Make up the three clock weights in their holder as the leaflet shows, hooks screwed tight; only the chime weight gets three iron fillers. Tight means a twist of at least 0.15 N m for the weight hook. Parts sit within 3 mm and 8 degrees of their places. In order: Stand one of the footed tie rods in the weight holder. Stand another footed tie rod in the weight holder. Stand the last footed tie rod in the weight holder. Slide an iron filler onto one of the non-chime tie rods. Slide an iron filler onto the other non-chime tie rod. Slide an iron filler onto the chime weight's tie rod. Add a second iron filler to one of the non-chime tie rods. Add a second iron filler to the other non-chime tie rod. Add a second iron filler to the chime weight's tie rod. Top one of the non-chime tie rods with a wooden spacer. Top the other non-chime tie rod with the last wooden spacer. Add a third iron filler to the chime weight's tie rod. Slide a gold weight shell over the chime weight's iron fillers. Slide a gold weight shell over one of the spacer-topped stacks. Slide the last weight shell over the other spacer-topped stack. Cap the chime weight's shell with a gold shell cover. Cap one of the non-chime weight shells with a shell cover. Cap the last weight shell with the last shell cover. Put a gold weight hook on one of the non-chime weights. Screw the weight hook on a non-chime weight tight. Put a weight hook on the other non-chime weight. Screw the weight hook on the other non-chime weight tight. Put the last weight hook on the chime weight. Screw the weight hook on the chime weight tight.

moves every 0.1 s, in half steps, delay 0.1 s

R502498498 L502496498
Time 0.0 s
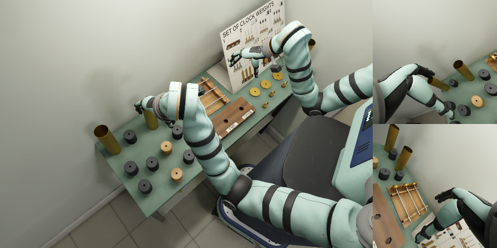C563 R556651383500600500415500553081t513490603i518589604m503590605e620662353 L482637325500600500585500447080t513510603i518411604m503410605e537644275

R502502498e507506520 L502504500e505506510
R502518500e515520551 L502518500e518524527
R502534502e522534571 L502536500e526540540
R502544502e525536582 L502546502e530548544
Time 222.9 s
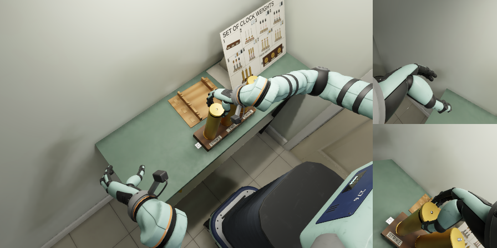C563 R530658345493600496435498576045t512510605i521568605m505568605e612640361 L465637287493564576600500508066t513500605i520421606m505421605e498645190

hold
hold
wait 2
R504496498
R506496500
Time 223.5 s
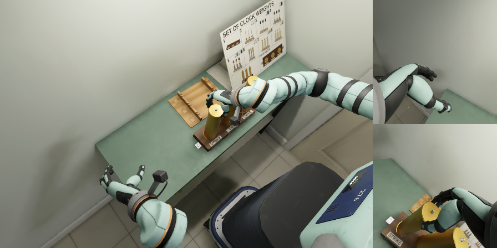C563 R530660345493600496435498576045t512510605i521568605m505568605e612641361 L465637287493564576600500508066t513500605i520421606m505421605e498645190

R506496500t503528493m500484496
R506496500
hold
hold
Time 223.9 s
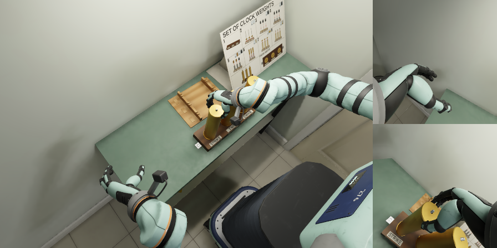C563 R530660345493600496435498576045t514510604i521568605m505568605e612641361 L465637287493564576600500508066t513500605i520421606m505421605e498645190

Rt501521496i498489498m500489497
Rt500507500i499496500m500496500
Rt500499500i500501500m500501500
Ri500501500m500501500
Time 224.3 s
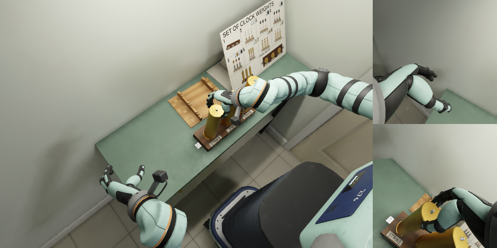C563 R530660345493600496435498576047t514509605i520569605m505568606e612641361 L465637287493564576600500508066t513500605i520421606m505421605e498645190

R504498498t500499500i500502500m500502500
Rt500498500i500502500m500502500
Rt499494500i500505500m500505500
R506494502500498500500t499491500i500511500m500510500
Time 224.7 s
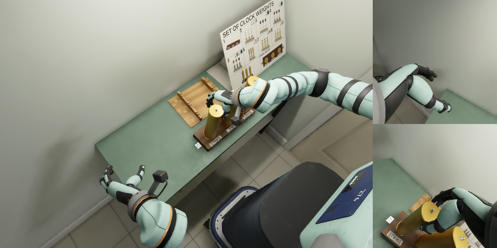C563 R530660345493600496435498576054t514506605i521573606m505572606e612641361 L465637287493564576600500508066t513500605i520421606m505421605e498645190

R518482509500490498500t499493500i499508500m500508500
R535468516500480498500t499504500i499497500m500496500
R559458525500474498500t499512500i499490500m500489500
R578454537500472496500i500490500m500489500
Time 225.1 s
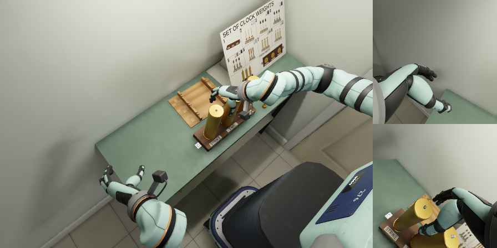C563 R538654349495600496425499567056t513505605i520574606m505573606e620638366 L465637287493564577600500508066t513500605i520421606m505421605e498645190

R588456539500472496500t500511500i500490500m500490500
R590460539500472496500t500503500i500495500
R592468537500472496500t500503500i500495500e595490515
R594480535500470496500t500499499i500499499m500498499e600500504
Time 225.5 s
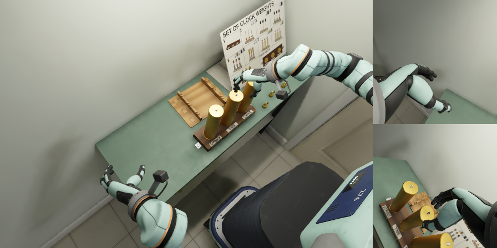C563 R555646357497600496414500551039t513514605i520566606m505564606e636635371 L465637287493564577600500508066t513500605i520421606m505421605e498645190

R596496534500468496500t501507499i500496499m500496498e605508490
R594510533500468496500t500501500i500498500m500500499e603518478
R586530535500466498500t500504500i500497500m500498500e594532465
R578548537500464498500t500499500i500500501m500502501e583542455
